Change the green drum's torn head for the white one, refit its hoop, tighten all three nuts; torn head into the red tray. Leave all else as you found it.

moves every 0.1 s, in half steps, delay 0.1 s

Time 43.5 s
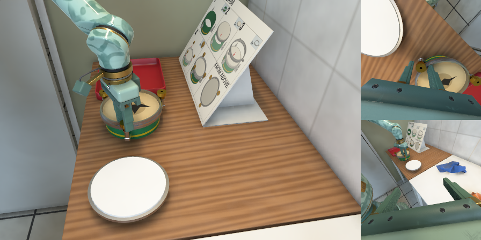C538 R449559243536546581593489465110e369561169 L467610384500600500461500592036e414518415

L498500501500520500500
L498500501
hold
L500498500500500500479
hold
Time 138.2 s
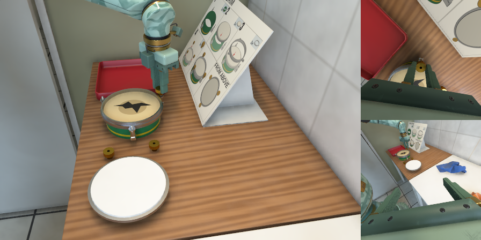C538 R449559243536546581593489465110e369560169 L487609422500600500580500440024e421527408

L500498500499396498500
L500498500499396496500
L500498500499394496500
L500500500497394497500
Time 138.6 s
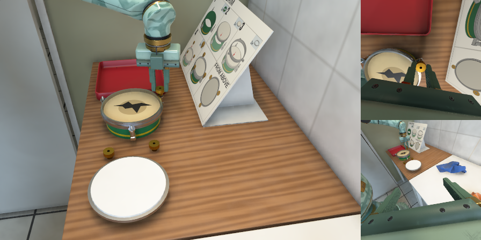C538 R449559243536546581593489465110e369560169 L487609422500600500599500514024e421528408

L500500500499394498500
L500500500500396497500
L500498500500394497500e498496504
L500498500499394498500
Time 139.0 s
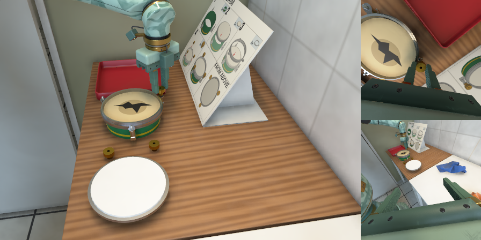C538 R449559243536546581593489465110e369560169 L487609422500600500558499581024e421528408

L500498500499400498500
L500494500499440498500
L500488500
L500480500500498500500
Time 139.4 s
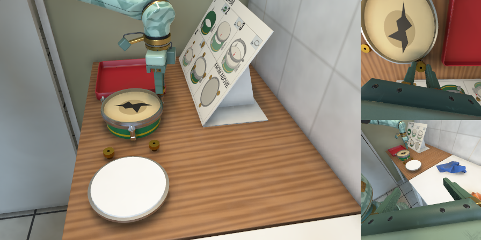C538 R449559243536546581593489465110e369560169 L487609422500600500504500600024e420528408

L499476498
L499474498
L500476500
L498486501
